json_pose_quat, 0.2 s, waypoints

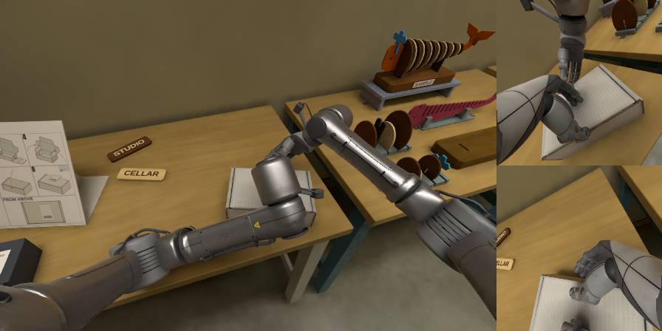R 668 22 95, -49 67 -56, 79 7 -61, 30, tips 15 27 134, 25 74 135, 7 73 135, -11 71 130. L 541 -4 96, 1 0 -100, -100 -9 -1, 55, tips 13 -17 134, 26 -88 135, 7 -89 135, -11 -44 68. Base. Head 8 46. Camera 135 10 639, 68 10 -72, 14 -99 0
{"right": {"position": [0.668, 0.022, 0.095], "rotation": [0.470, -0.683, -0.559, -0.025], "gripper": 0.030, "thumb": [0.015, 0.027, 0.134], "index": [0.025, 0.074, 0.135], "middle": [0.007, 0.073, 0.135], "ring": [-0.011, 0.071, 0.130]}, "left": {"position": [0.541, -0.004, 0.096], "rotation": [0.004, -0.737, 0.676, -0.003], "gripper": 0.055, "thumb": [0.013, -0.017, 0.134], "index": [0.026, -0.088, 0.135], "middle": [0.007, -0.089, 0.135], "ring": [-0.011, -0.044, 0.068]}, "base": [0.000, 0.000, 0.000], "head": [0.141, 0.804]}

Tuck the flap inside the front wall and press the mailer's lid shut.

{"right": {"ring": [-0.011, 0.074, 0.131]}, "left": {"position": [0.542, -0.004, 0.092], "rotation": [-0.027, -0.736, 0.676, 0.022], "gripper": 0.057, "thumb": [0.012, -0.012, 0.134], "index": [0.026, -0.089, 0.135], "middle": [0.007, -0.089, 0.136], "ring": [-0.011, -0.043, 0.071]}}
